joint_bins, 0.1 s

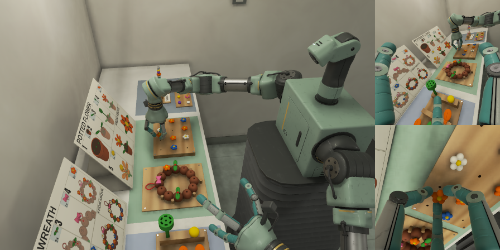R joints 72 35 -56 82 126 -142 -86, 570 -256 60, 0 0 -100, -100 -1 0, 23, tips 0 -18 146, 17 9 147, -18 10 146. L joints 12 52 31 124 -86 80 -125, 407 290 294, 52 -85 -7, -82 -52 23, 142, tips 0 82 147, 71 -41 147, -71 -41 147. Torso joints 252. Base. Camera 515 683 871, -6 -77 -63, -100 9 -1

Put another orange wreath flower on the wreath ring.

135 124 121 130 134 129 136 13 128 128 128 128 128 128 128 128 128 128 128 128 128 128 128 128 255 128 128 128 128 128 128 128 128 128 128 128 128 128
